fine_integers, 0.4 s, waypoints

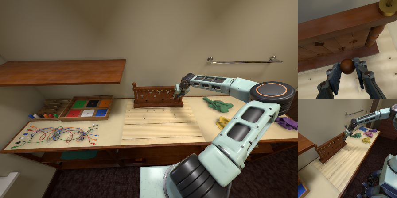R 639 -141 203, 43 0 -90, 1 -100 0, 31. Base. Camera 1 131 814, 71 -3 -70, -4 -100 0
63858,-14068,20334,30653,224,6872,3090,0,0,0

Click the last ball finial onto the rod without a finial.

66341,-22712,31870,30644,-42,6863,2016,-1,-1,0
